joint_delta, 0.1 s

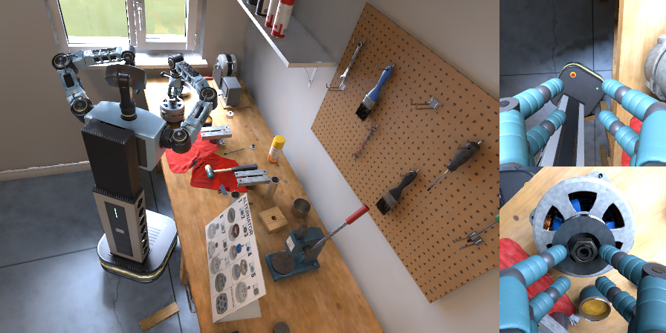R joints 107 14 -92 73 106 -97 62, 507 -26 163, -1 0 -100, 100 -3 -1, 30, tips 19 -23 131, 19 23 131, -19 21 131, -19 -21 131. L joints 114 52 -88 114 -68 103 6, 398 181 200, 2 2 -100, 51 -86 0, 36, tips 19 26 131, 19 -26 131, -19 -26 131, -19 25 131. Torso joints 674. Base. Camera -919 -617 1281, 69 3 -72, 24 -95 19

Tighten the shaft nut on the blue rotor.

R481478522455475486091499t500500500i500500500m500501500r500499500 L500500500500500500500499i500500500m500500500r500499499 B500500500
